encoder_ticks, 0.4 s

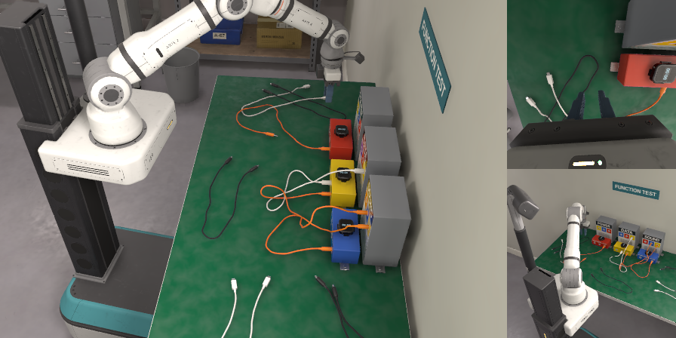R joints -35 58 66 0 56 20, 622 395 93, 0 0 -100, 26 -96 0, 25. Torso joints 540. Base. Camera 719 -1058 1090, -17 71 -68, 97 23 0
1649,2706,2800,2048,2686,2273,25,540,0,0,2048

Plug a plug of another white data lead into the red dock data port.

1582,2837,2568,2050,2781,2297,25,540,0,0,2048
